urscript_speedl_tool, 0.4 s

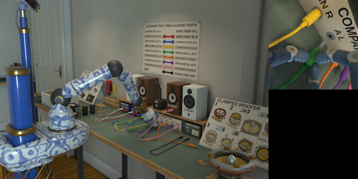R 151 612 1835, 54 74 41, 82 -33 -47, 12, tips 0 -16 133, 10 6 132, -12 8 133. Base. Camera 642, 0 20 98, 100 0 0

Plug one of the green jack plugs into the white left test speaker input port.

speedl(in_tool([0.003, 0.002, 0.004, 0.00, 0.01, -0.01]), a=5)
rq_move(255)
set_thumb([0.000, 0.000, 0.000])
set_index([0.000, 0.000, 0.000])
set_middle([0.000, 0.000, 0.000])
set_base([0.000, 0.000, 0.000])
